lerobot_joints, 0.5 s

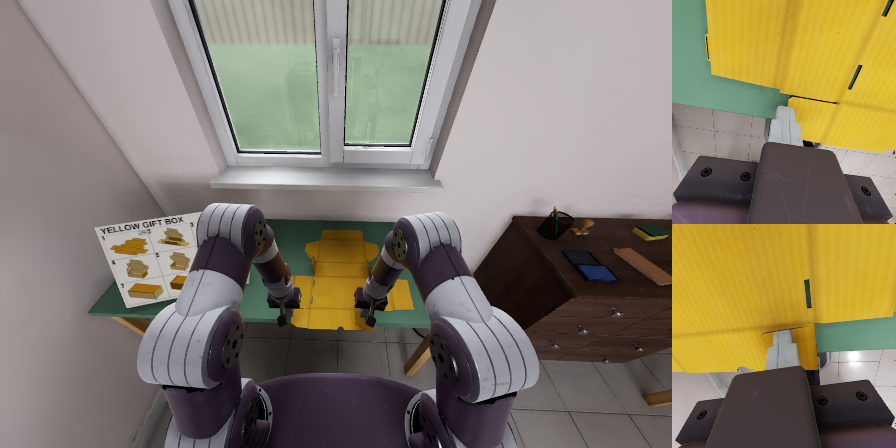R joints -13 24 42 101 39 14 -24, 375 -80 760, 1 16 -99, 0 -99 -16, 0. L joints -2 23 38 108 5 11 -2, 366 172 767, 1 -2 -100, 1 -100 2, 0. Torso joints 635. Base. Camera 23 3 1515, 72 2 -69, 3 -100 0
{"right_j1.pos": -13.2, "right_j2.pos": 24.4, "right_j3.pos": 41.6, "right_j4.pos": 100.5, "right_j5.pos": 38.5, "right_j6.pos": 14.0, "right_j7.pos": -24.3, "right_grip.pos": 0, "left_j1.pos": -2.5, "left_j2.pos": 23.1, "left_j3.pos": 38.4, "left_j4.pos": 107.5, "left_j5.pos": 5.3, "left_j6.pos": 10.6, "left_j7.pos": -2.1, "left_grip.pos": 0, "t1.pos": 634.8, "forward.pos": 0.0, "left.pos": 0.0, "turn_left.pos": 0.0}

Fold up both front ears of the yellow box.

{"right_j1.pos": -13.3, "right_j2.pos": 24.7, "right_j3.pos": 42.5, "right_j4.pos": 99.7, "right_j5.pos": 39.5, "right_j6.pos": 13.9, "right_j7.pos": -25.1, "right_grip.pos": 0, "left_j1.pos": -2.9, "left_j2.pos": 25.3, "left_j3.pos": 38.8, "left_j4.pos": 106.7, "left_j5.pos": 0.5, "left_j6.pos": 8.8, "left_j7.pos": 2.7, "left_grip.pos": 0, "t1.pos": 634.4, "forward.pos": 0.0, "left.pos": 0.0, "turn_left.pos": 0.0}
